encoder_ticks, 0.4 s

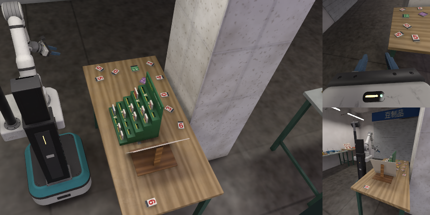R joints 1 29 134 -94 53 -18, 478 -186 152, 21 -81 -55, -97 -24 -3, 52. Torso joints 478. Base. Camera -1266 -146 1572, 56 -31 -77, -36 -92 11
2061,2383,3572,974,2657,1842,52,478,0,0,2048

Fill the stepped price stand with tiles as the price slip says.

2062,2383,3572,972,2657,1843,52,478,82,-5,1867
